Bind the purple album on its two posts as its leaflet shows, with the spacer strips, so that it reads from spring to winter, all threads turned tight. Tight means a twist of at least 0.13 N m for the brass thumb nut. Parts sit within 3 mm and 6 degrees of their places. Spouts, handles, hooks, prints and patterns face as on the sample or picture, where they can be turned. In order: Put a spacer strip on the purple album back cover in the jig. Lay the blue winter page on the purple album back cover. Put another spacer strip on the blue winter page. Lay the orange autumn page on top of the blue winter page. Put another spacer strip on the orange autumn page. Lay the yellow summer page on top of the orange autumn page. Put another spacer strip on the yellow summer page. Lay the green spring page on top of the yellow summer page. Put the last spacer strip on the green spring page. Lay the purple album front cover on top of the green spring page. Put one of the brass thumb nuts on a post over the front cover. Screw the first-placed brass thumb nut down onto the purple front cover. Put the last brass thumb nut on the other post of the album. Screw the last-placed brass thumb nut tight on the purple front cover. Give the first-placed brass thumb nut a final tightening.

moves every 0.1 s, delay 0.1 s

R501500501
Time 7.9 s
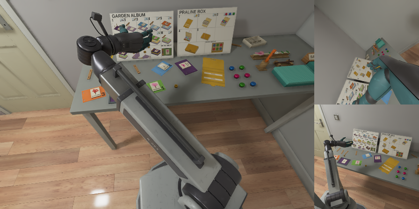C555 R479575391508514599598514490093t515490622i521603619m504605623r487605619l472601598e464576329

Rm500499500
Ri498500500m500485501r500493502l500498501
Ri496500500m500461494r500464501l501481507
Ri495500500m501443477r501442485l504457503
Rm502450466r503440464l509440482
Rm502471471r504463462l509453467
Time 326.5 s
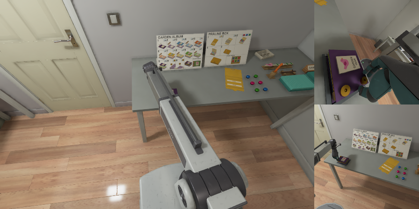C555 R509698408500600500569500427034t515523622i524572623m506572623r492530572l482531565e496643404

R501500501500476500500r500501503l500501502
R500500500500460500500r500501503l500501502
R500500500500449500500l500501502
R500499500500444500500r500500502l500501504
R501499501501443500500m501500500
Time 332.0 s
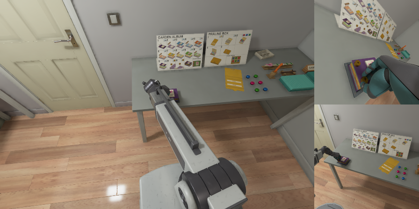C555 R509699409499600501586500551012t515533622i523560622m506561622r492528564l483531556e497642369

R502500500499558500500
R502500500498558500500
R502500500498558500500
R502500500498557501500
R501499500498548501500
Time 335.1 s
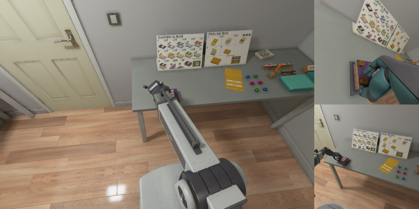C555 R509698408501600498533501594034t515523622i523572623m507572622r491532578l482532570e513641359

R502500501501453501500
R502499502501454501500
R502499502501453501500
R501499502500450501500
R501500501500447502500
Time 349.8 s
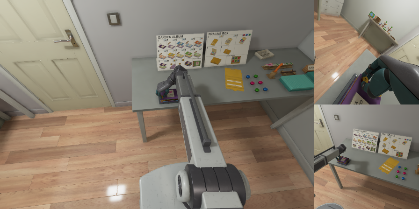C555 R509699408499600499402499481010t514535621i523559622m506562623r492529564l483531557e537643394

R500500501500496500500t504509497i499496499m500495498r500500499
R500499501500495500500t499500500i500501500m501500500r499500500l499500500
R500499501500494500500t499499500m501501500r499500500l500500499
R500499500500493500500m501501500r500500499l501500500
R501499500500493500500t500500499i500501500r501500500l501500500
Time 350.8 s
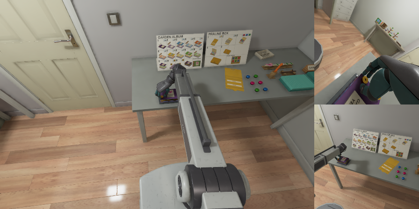C555 R509698408500600500406499467031t514525621i524570622m506572622r492529569l483531560e536643397

Ri500500501r500501503l500501508
R500500500500498500500r500501503l500501506
R499500501500489500500r499501503l500501506
R499499502500479500500r499501503l500501502
R499500502500469500500r499501503l500501502
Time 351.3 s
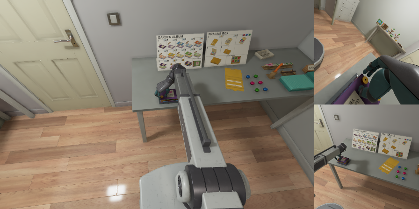C555 R509698408500600500409500458034t515523622i524572623m506573623r492531575l482531568e534643401

R500500501500463500500r500500502l500501502
R500501500500466500500
R501501500500475499500t500502500i500495499m500499500
R501501500499486499500t500505500i500492499m500496500
Ri500493500
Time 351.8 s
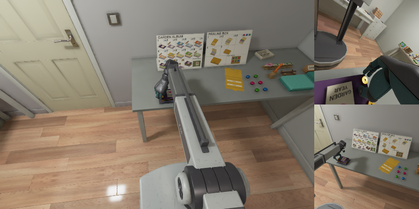C555 R509699408500600500443500418032t515524622i524569623m506572623r491531578l481532570e525643410

Rt500504500i500497500m500496500
R500501500500500500500t500504500i500496500m500496500
Rt500504500i500494499m500496500
Rt500505500i500494499m500496500
Rt500505500i500495499m500496500
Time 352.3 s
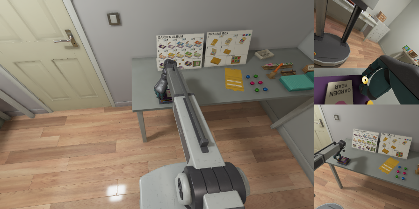C555 R509699408500600500445500416019t515529622i524561623m506565623r491531578l481532570e524643410

Rt500505500i499500500m500496500
Rt500506499m500496500
Rt500502499i499499499m501500500
Rt501512496i499492498m500496498r500499498l501500499
Rt503522491i498486496m499490495r500499496l502499496
Rt504530486i497483494m499486493r500499496
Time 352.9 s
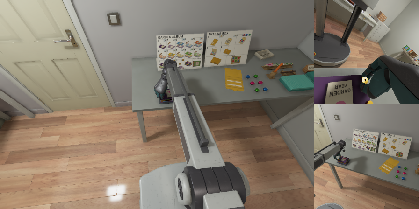C555 R509699408500600500445500416013t515532622i524559622m506562622r491531577l482532570e524643410

Rr500499496l502499496
Rm500487494r500499496l502500496
Rr500499496l501500496
Rr500499496l501499496
Rr500499496l500499496
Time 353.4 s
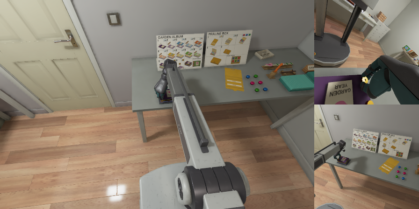C555 R509699408500600500445500416011t515534622i524558622m507561622r492529571l483531562e524643410

R500501501500502500500r500499496
R500501501500506500500r500499496l500500498
R500501501500512501500r500500496l501501498
R501501501500518501500
R500501501500523500500
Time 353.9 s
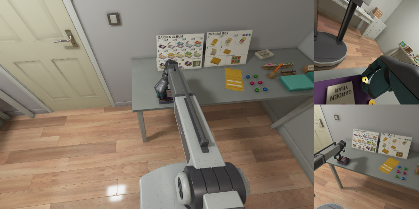C555 R509699408500600500430500429011t512534621i524558622m507562622r492529566l484531557e528643408

R500501501500525500500t507528487m498485493r500500497
R500500501500523501500
R499500502500521501500t511528487m498484493
R499501503500520500500
R499501503500521500500
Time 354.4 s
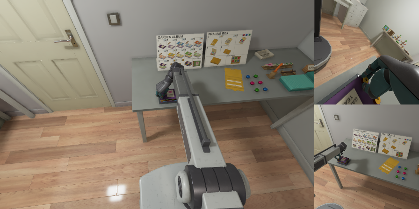C555 R509699408500600499410500457010t509534621i524556621m506563623r492528565l484531557e534643400

R499501503501521500500t513528487m499482492
R499501504501519500500
R499501504500512500500i497489496m499481491
hold
hold
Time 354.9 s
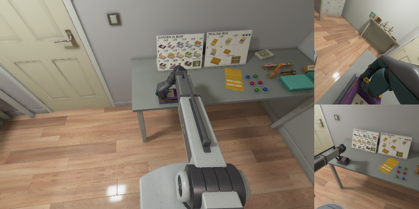C555 R509699408500600499402500480009t515535621i524555621m506563623r492528565l484531557e537643394

hold
R499501504501501500500
hold
hold
hold
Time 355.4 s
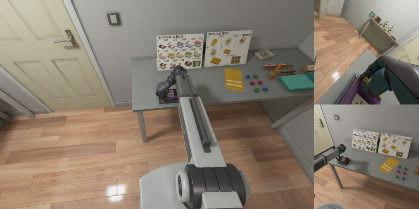C555 R509699408500600500402500480008t515535621i524555621m506563623r492528565l484531557e537643394

Rt506526487i497489496
hold
Rt505522490i497491497m500484492
R500501503500499500500t502510497i499496499m500493497r500500499
R500501503500497500500t500499500i501500500m499500500r500500499l501500500
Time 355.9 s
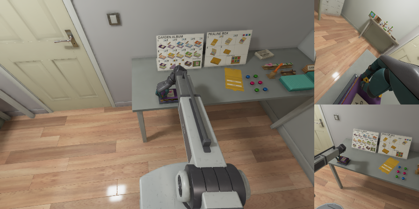C555 R509698408500600500402500480009t516535621i524555621m507563623r492528565l484531557e537643394

R500501503500495500500i500501500m499501500r499500500l499500500
R500500502500494500500t500499500r499500500l500500501
R500500502500493500500i499501500m500501500r500500499l500500501
R500500502500493500500t500498500i499502501m500502500r501500500l501500500
R500500502500495500500t499494500i500507501m500506500r500500502l500500502
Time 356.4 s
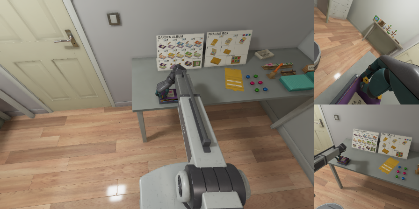C555 R509698408500600499405500469015t516532622i524559622m506566623r492528565l483531556e536643397

R500500502500497500500t499490500i500513501m500508500r499501505l499501505
Ri500515500m500508500r499501505l500499508
Ri499510500l500501507
Ri499503499m501501499r500501503l500500504
Rm501498500r500501503
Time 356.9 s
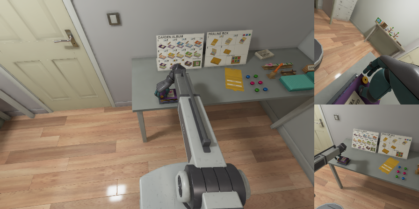C555 R509698408500600499406500467036t515523622i523573623m506574623r492530573l482531564e536643397

R500499501500499500500r500501503l500501502
R500499501500491500500i500499500r500501503l500501502
R500500500500481500500r500501503l500501502
R500500500500470500500r500501503l500501505
R501500501500463500500
R501500501500465500500
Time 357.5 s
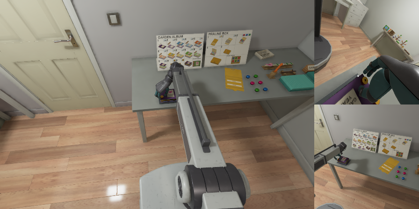C555 R509698408500600500421500439035t515523622i523572623m507572623r492531578l482532569e530643406

R501501500499473500500m500498499
R500501500499484500500t500504500i500497500m500495499
R500502501m500495500
Rt500504500i500497500m500496500
R501500500t500504500i500496500m500496500
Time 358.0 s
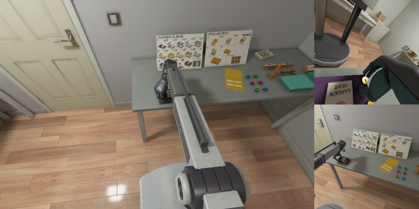C555 R509699408500600500445500416028t515526622i523569623m507568623r492532579l482532570e525643410

R501500500500500500500m500495500
Rt500504500i500496500
Rt500504500i500496500m500496500
Ri500496500m499500500
Rt500504501i500496500m500501500
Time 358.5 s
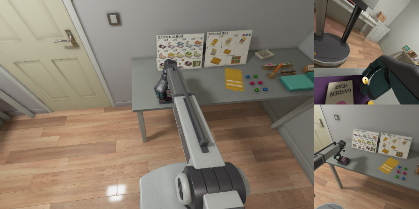C555 R509699408500600500445500416017t515531622i523564623m507563623r492532579l482532570e525643410

Rt500504500i500496499
Rt500499500i500496499
R500501500t500501499i500501500
Rt501511496i499497499m499494498r500499498l500500499
Rt502522492i498492498m499489496r500499496l501499496
Rt504530486i498486496m499485493
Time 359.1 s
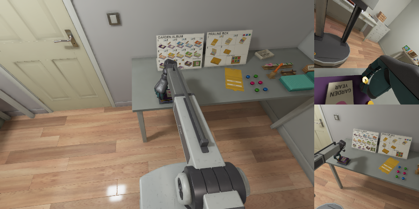C555 R509699408500600500445500417013t515533622i523560622m506563623r492531578l482532569e525643410

Rr500499496l501499496
Rr500499496l501499496
Rr500499496
Rr500499496l501500496
Rt503527487r500499496l501500496
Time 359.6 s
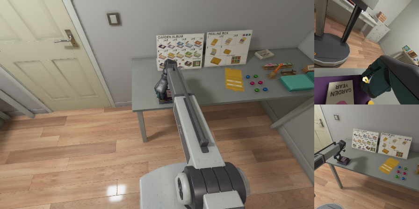C555 R509699408500600500445500416011t515535621i524559622m506562622r492530572l483531562e525643410

R500501500500502500500
R500501500500504500500r500499496l500500497
R500501500500511500500
R499501501500518500500r500500496l500500498
R499501501500522500500
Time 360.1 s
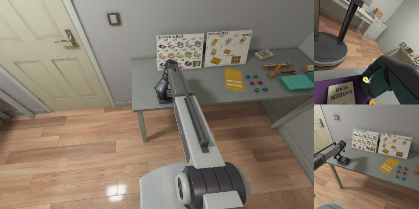C555 R509699408500600500433500425011t514535621i524558622m506563623r492528567l483531557e528643408

R499501501500524501500r500500497
R499501500500517501500
R499500500500508500500
R499500501t509527487r500501498
hold
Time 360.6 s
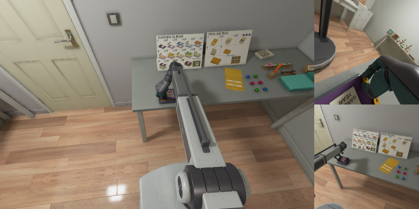C555 R509699408500600499418500443010t511535621i524557622m506563623r492529565l483531556e532643404

hold
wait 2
Rt510528486m499485493
hold
hold
R499501501500508501500
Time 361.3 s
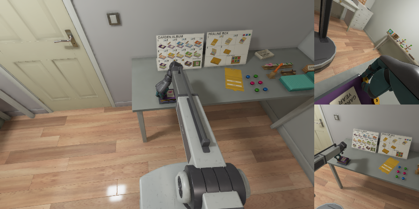C555 R509699408500600499418500443010t512535621i524557622m505563622r492529564l483531556e532643404

R499500501500516501500
R499500501500520500500t511527487i497488496
R498501501500520500500
R499501501501520500500t513527486
R499501502501519500500
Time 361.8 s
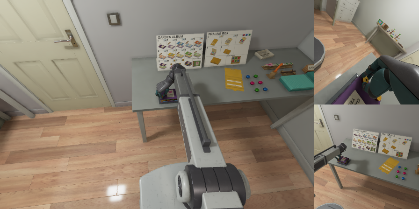C555 R509699408500600499405500470009t510536621i524557622m505563622r492529564l483531556e536643397

R499500502500513500500
Rt515528486
hold
hold
hold
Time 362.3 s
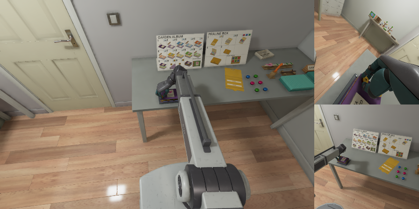C555 R509699408500600499402500480009t511536621i524557622m505563622r492529564l483531556e537643394

hold
Rt516528485i496487495
hold
hold
hold
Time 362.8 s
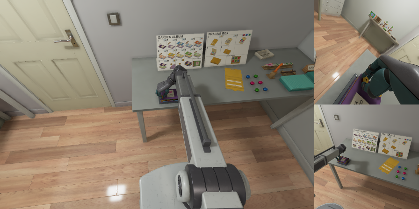C555 R509699408500600499402500480002t524542619i522555621m505562622r492529564l483531556e537643394

R499501503501499500500t497509497i500496499m500493498r500500499
R501501503501496500500t490485506i501504501m500504501r500499500
R502500503500494500500i501503501m500505502r499500500
R502500503500494500500t490484506i501502500m500505501r500501500
R502501503500493500500t491484506i501501500m500503501r500501500
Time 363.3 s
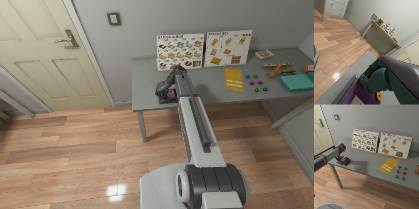C555 R508698408500600499404500473000t526547616i523559622m505563622r492529565l483531557e536643395

R502501504500493500500t489484505i501502500m500503500
R502501504500495500500t488480504i500506500m500505500
Rt485475503i500510500m501509500r500500505l500500502
Rt483472503i500510500m501508500r499501507l499500508
Rt492485501i500507501l499500506
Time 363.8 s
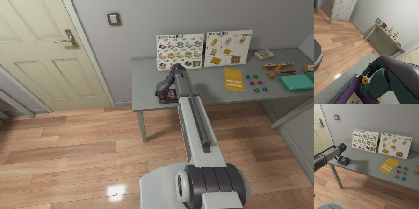C555 R509698408500600499406500467035t512520622i524568622m506572623r492530569l483531559e536643398

Rt502501500m501501500r499501508l500501509
Rt505507500m500499500r500500505l500501506
Rt505507500r500501504l500501506
R500500500500498500500m500499500r500501502l500501502
R501500500500489500500t501502500l500501502
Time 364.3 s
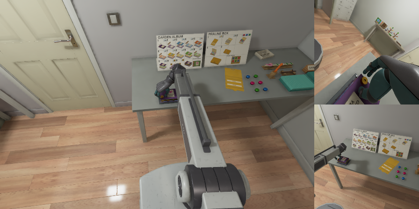C555 R509698408500600500406500466035t514522622i524572623m506573623r491531578l482532569e535643398

R501499501500479500500l500501502
R501500501500468500500
R501500501500462500500
R500501501500466500500
R500501501499475500500t500501500i500496500m500499500
